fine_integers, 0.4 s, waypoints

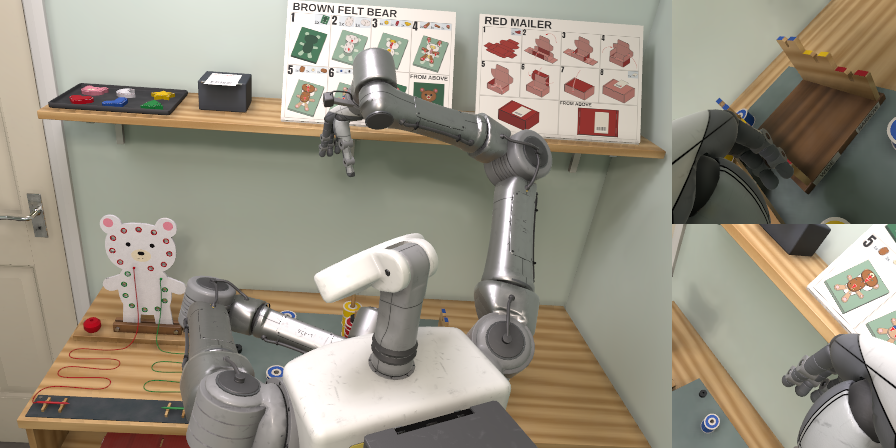R 533 -94 632, 0 0 -100, 100 0 0, 104, tips 9 -10 133, 25 112 135, 7 113 135, -11 113 131. L 395 -190 137, 0 1 -100, -76 64 0, 63, tips 12 -11 134, 26 -90 135, 7 -90 136, -11 -44 71. Base. Camera -502 352 1058, 81 -36 -46, -37 -93 7
53275,-9430,63172,-22209,-22198,45,10370,876,-998,13307,2488,11225,13492,650,11268,13534,-1136,11308,13135,39529,-18981,13709,-13232,28467,103,6322,1210,-1093,13377,2612,-9030,13531,695,-9040,13568,-1058,-4384,7133,0,0,0

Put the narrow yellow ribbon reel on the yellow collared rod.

53234,-9233,63199,-22217,-22207,57,10370,876,-993,13308,2491,11221,13493,655,11266,13535,-1140,11305,13136,39505,-18722,3993,-12957,28575,-14,6344,1197,-1074,13373,2611,-9045,13532,693,-9099,13571,-1057,-4383,7142,-3,-3,-2
